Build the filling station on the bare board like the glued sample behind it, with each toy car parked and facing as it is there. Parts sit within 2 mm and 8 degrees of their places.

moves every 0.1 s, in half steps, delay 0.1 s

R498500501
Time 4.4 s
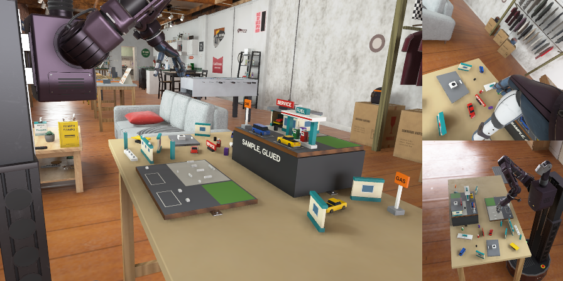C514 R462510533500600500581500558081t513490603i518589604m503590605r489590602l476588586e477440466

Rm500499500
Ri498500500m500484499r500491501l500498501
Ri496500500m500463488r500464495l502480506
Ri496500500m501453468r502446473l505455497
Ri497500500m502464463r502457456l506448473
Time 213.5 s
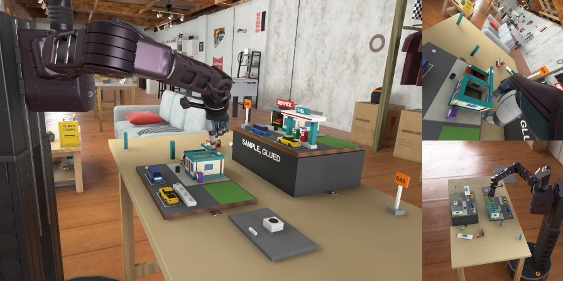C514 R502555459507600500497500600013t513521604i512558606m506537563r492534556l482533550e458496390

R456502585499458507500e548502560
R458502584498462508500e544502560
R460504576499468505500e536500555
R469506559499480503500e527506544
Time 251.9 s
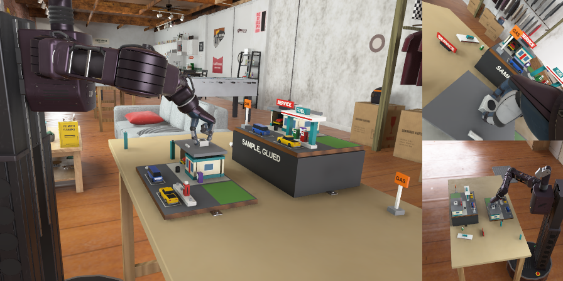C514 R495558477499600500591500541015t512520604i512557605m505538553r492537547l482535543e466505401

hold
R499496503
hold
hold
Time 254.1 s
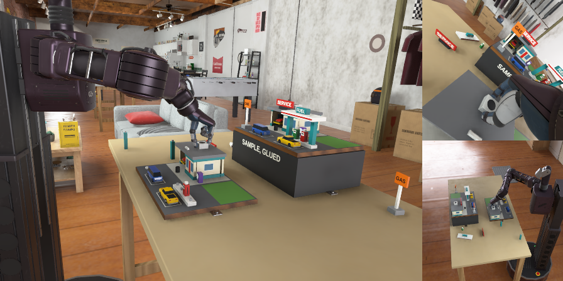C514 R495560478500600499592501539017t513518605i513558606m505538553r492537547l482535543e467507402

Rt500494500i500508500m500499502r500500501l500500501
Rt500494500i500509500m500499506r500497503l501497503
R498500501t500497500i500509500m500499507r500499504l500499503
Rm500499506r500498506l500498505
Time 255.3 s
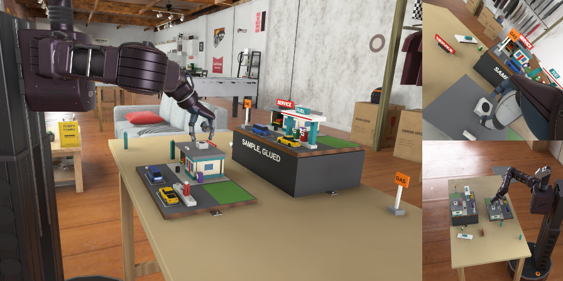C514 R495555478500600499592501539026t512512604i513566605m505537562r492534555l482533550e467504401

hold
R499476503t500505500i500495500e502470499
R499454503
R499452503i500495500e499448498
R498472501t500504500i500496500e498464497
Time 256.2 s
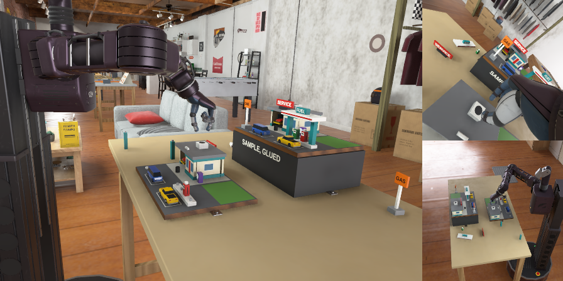C514 R495548478500600499592501539011t513522604i513555604m505537561r492534555l482533550e467495402

Rt499497501i499504501m500500501r500500501l500500501
B501500503
B504498513
B508496528
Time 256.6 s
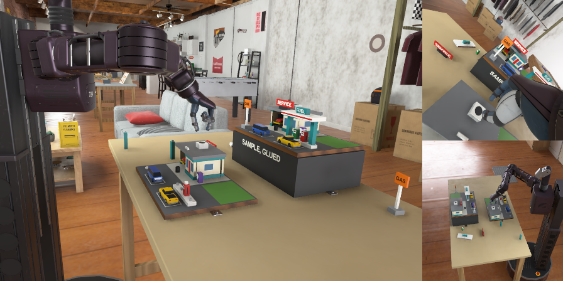C514 R495548478500600499592501540013t513522604i513557605m505537562r492534556l482533550e467495402

Rt500499500 B512495544
B515494556
B518493566
B520492571
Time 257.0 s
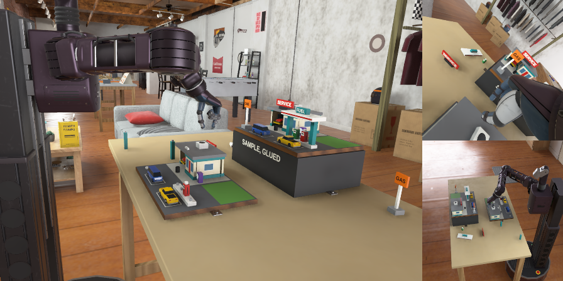C514 R500548493500600499586501552015t512520604i513558605m505537562r492534556l482533550e481495411

B521491575
B521491575
B520492571
B518493565
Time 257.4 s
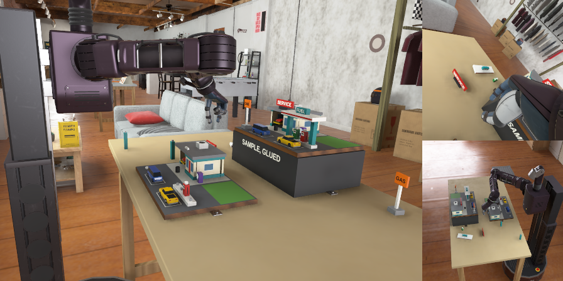C514 R505548516500600499573501569015t512520604i513558605m505537562r492534556l482533550e502495432

B515494555
B511495543
B508497529
B504499514
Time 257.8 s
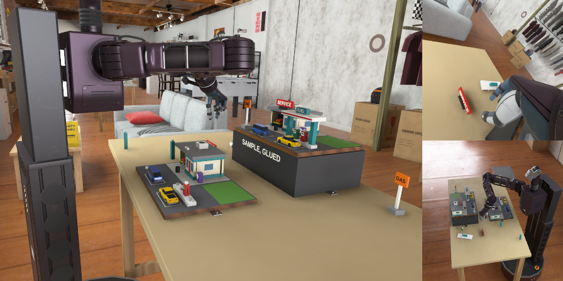C514 R504548534500600499562501579015t512520604i513558605m505537562r492534556l482533550e516495452

hold
hold
hold
hold
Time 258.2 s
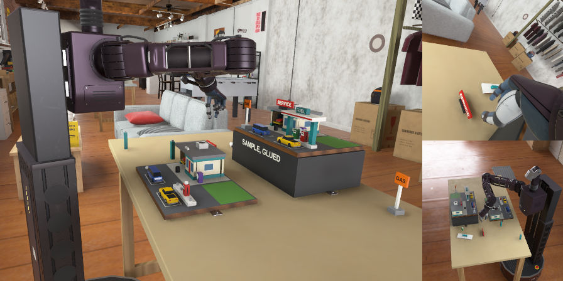C514 R504548535500600499560501580015t512520604i513558605m505537562r492534556l482533550e517495455

hold
hold
hold
R522498506499504498500
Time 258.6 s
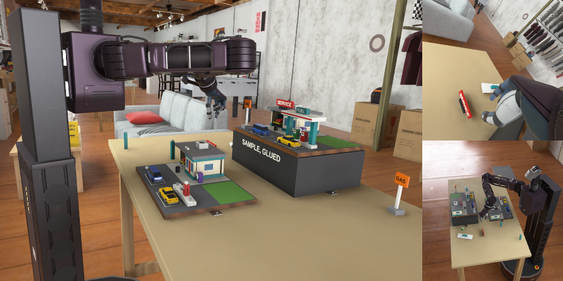C514 R504548535500600499561501580015t512520604i513558605m505537562r492534556l482533550e517495455

R550500511498512497500
R569500516495524496500e501492513
R574500517494536494500e499474531
R575498519493544492500e495456549
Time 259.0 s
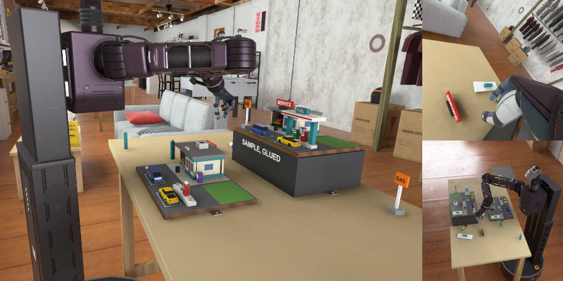C514 R514548537501600497568501573015t512520604i513558605m505537562r492534556l482533550e517495456

R577498518492548491500e492450555
R577498518491550492500e488450564
R577502518489550493500e484458573
R577506518489550493500e481466580
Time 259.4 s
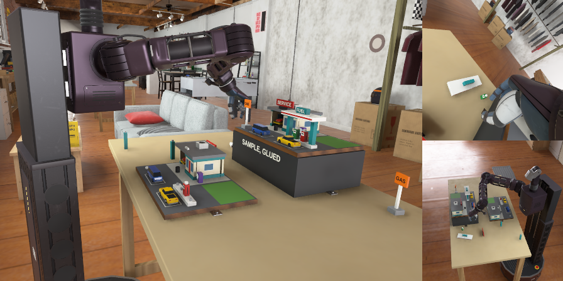C514 R529548540504599490588501548015t512520604i513558605m505537562r492534556l482533550e516486466

R577512518487550494500e480486583
R574522517487550494500e476498587
R566536515488548495500e477524589
R554548513489546497500e477544585
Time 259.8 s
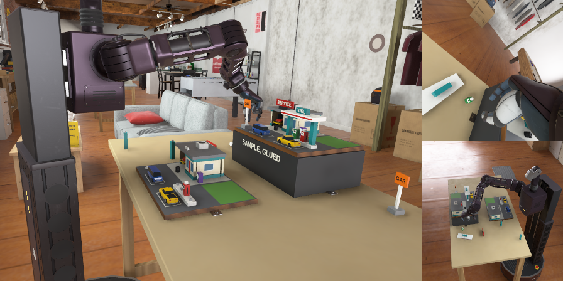C514 R544551543502598481599501516015t512520604i513558605m505537562r492534556l482533550e512482482

R538556510490544499500
R522556506492532498500
R509548504495518499500
R503532501497508499500
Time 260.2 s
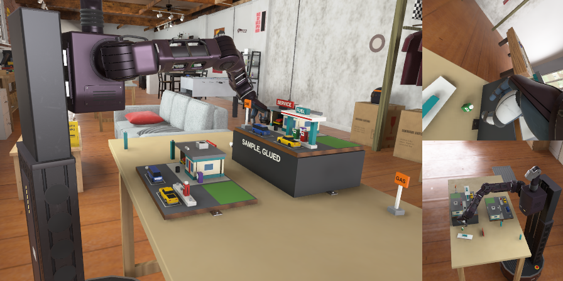C514 R552562544497597475600500490015t512520604i513558605m505537562r492534556l482533550e508492497

R500518500500504500500
hold
R497502502
R497500502499500498500
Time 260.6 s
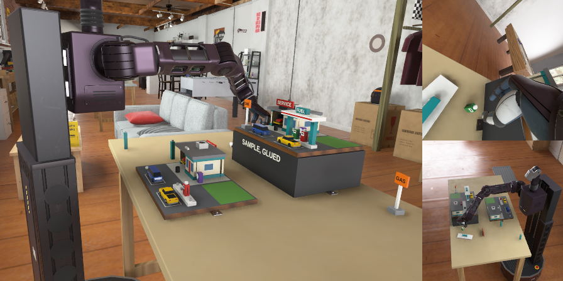C514 R552565544496597475599500488015t512520604i513558605m505537562r492534556l482533550e507496499

hold
hold
R497524499500506500500
R496548500500510500500
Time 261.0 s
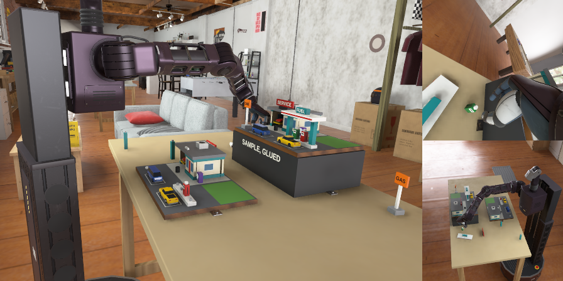C514 R552565545497597474599500487015t512520604i513558605m505537562r492534556l482533550e507497499

R496558500
R497546502
R496532500
R497522499
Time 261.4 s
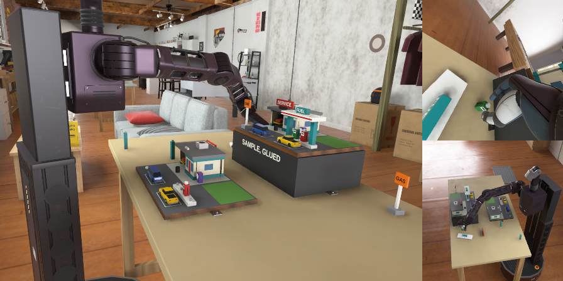C514 R552575545496596474599500483015t512520604i513558605m505537562r492534556l482533550e505504502

R498512501
R498506501
hold
hold
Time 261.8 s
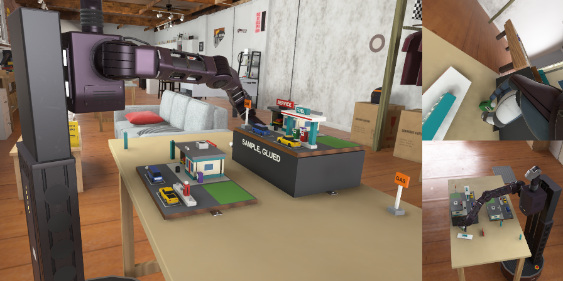C514 R552578545496597474599500483015t512520604i513558605m505537562r492534556l482533550e505507503

hold
Rt500505500i500496500
hold
Ri500495500
Rt500504500i500495500
Rt500504500i500495500
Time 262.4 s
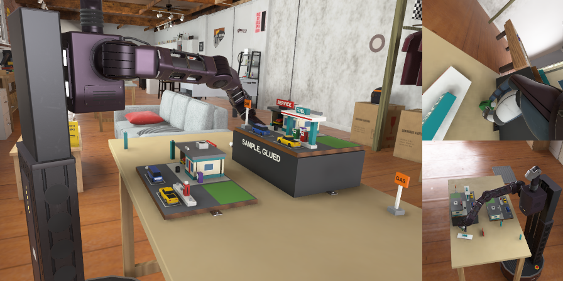C514 R552578545496597474599500483008t513525604i513555605m505537562r492534556l482533550e505507503

Ri501495500
Rt500504500i501495500
Rt500502499i500497499
Rt501507498i501494498m500500499r500500498l500500499
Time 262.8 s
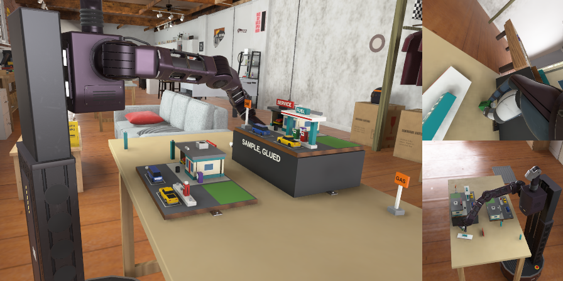C514 R552578545496597474599500483004t513527605i513550606m505537562r492534556l482533550e505507503

Rt501511496i501490496m500500497l500500498
R497490499t501512496i502489496r500500497l501500498
R496472500i502488496m500500497l501500498
R496450500m500500497r500500498l501500498e507458492
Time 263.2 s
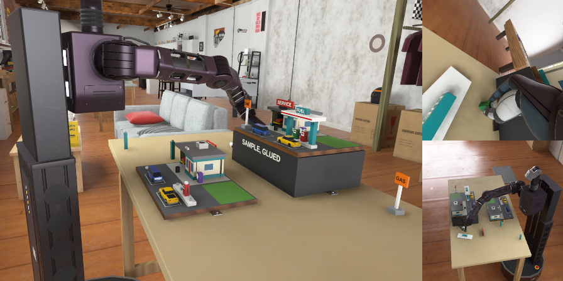C514 R552578545496596474599500483002t513529604i513549605m505537560r492534554l482533549e505506503

R496432500500496500500r500500498
R489414497500490500500m500500497r500500498l500500498
R478398498500482500500e510406469
R461390497500474500500m500500498r500500498l500500498e505390460
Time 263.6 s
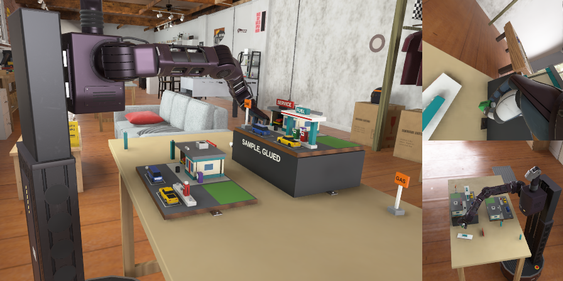C514 R551566545496597474599500486002t513528604i513549605m505537557r492533551l483533547e507497500

R441394494500468500500m500500498r500500498e494382462
R422410492500464500500e490394455
R405430490498462501500m500500498r500501498l500501499e487412457
R390454489498462501500e485430462
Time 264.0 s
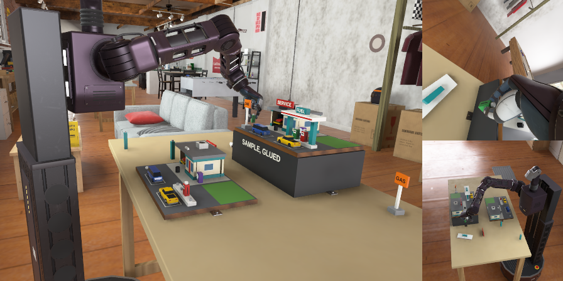C514 R542546544502597475600499506002t513528604i513549605m506537554r492533549l482533545e506475492

R380476488498462501500e475434477
R379490477498462501500e474440483
R382498463498460501500m500501499r499501499l500501499e481452474
R407500438500460500500e496464449
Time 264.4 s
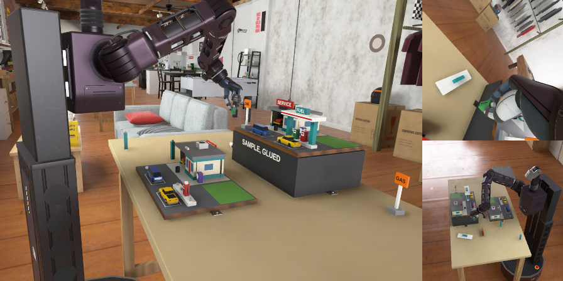C514 R520540541509597475595499531002t513528604i513549605m506537553r492534548l482534544e502462487

R441502409501460502500
R483500393499462503500
R516500387499462503500e535522340
R538500389498462501500e534558310
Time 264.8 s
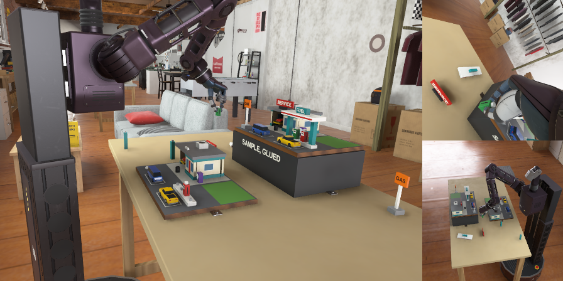C514 R508540526515597479583499555002t513529604i513549605m506538552r491535547l482535543e504457472

R550502393498460501500e522594287
R553502399498464501500e496616295
R549502408500472500500e473622320
R540504424499482498500e465608366
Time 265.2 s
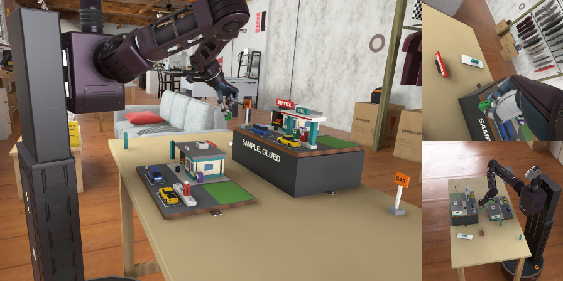C514 R517540505519597483567500575002t513529604i513549605m506538552r491535547l482535543e507472434

R528512445499490498500e468586412
R518512467e478554450
R508508486
hold
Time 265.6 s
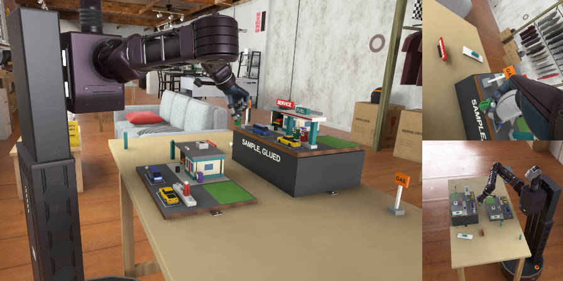C514 R523542493521597485560499580002t513529604i513549605m506538552r491535547l482535543e501489414

hold
hold
B498501496
B494504486
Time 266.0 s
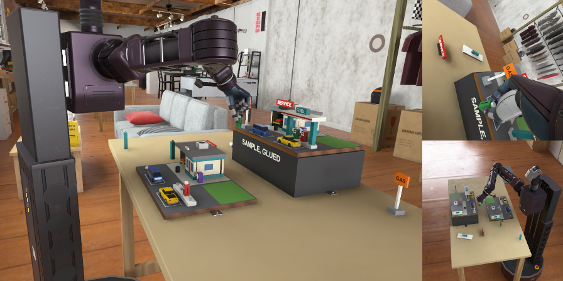C514 R524542492521597485560500580002t513529604i513549605m506538552r491535547l482535543e501490414

B488508471
B481512456
B475515444
B471518434
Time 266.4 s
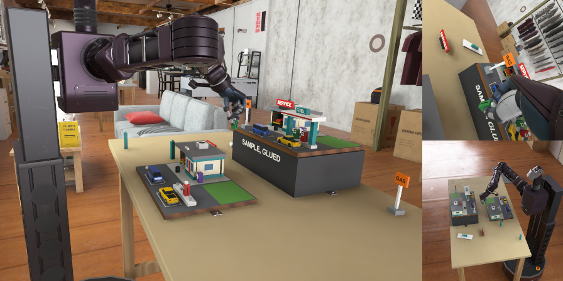C514 R518543480519597483567500574002t513529604i513549605m506538552r491535547l482535543e491490406

B469520428
B468521425
B468521425
B470520430
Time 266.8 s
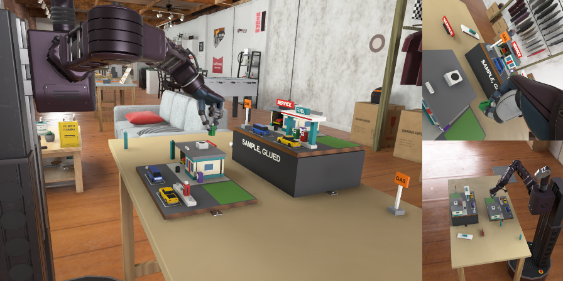C514 R499542455515597479581500558002t513529604i513549605m506538552r491535547l482535543e458490388

B473518437
B477515446
B484511460
B490506475
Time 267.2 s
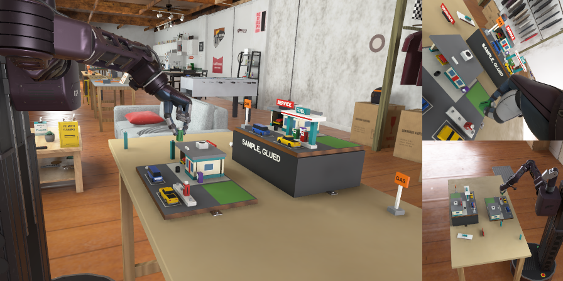C514 R480542438512597477590499543002t513529604i513549605m506538552r491535547l482535543e426490379

hold
hold
Rt502511497r500501500
hold
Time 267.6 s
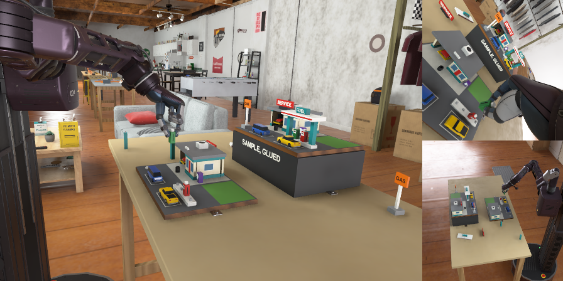C514 R477543435511597476591500540002t513529604i513549605m506538552r491535547l482535543e419490377

hold
hold
hold
R504500500
